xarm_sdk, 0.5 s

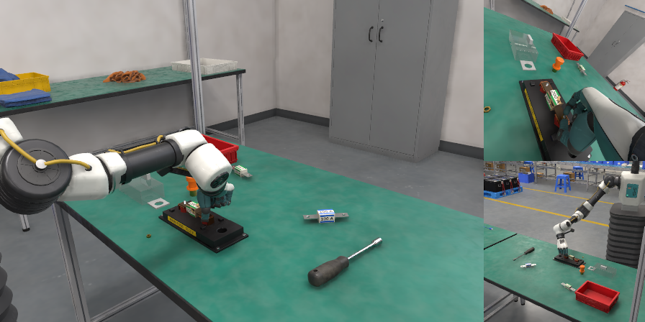R 480 -412 39, 4 18 -98, 90 42 11, 1, tips 17 35 105, 18 60 108, 6 43 64, -10 41 58, -22 40 52. Base. Camera -220 -972 513, 79 51 -35, 53 -85 -4
arm.set_servo_cartesian([479.9, -412.3, 39.3, 173.4, -8.2, 115.8])
arm.set_gripper_position(10)
arm.move_thumb(17.2, 35.4, 105.0)
arm.move_index(18.5, 59.7, 107.9)
arm.move_middle(6.4, 43.4, 64.4)
arm.move_ring(-9.6, 40.7, 57.6)
arm.move_little(-21.8, 40.1, 52.4)
base.move(0.0, 0.0, 0.0)

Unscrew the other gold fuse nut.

arm.set_servo_cartesian([478.0, -411.7, 42.1, 180.7, -10.9, 71.5])
arm.set_gripper_position(11)
arm.move_thumb(17.3, 35.6, 105.1)
arm.move_index(17.4, 60.2, 108.1)
arm.move_middle(6.4, 43.3, 65.5)
arm.move_ring(-9.6, 40.6, 58.5)
arm.move_little(-21.5, 40.0, 52.1)
base.move(0.0, -0.1, 0.0)
